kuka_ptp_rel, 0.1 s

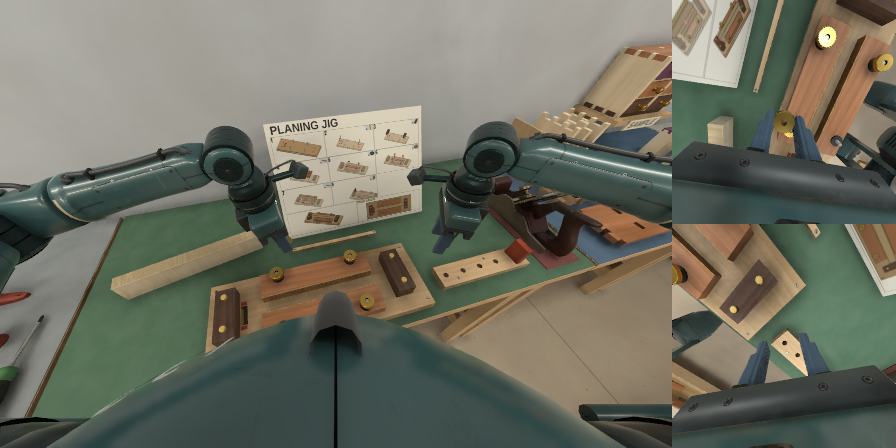R joints 81 56 -83 118 85 -91 -14, 397 -218 132, 0 1 -100, 97 -25 0, 42. L joints 74 43 -76 120 81 -88 7, 389 107 137, 6 -18 -98, -93 -37 1, 27. Torso joints 435. Base. Head 0 49. Camera 107 0 510, 66 0 -75, 0 -100 0

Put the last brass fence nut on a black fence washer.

L: PTP_REL {A1 -1.28, A2 -0.46, A3 -0.83, A4 2.57, A5 -1.21, A6 1.14, A7 -2.56}
L: GRIP(1.2)
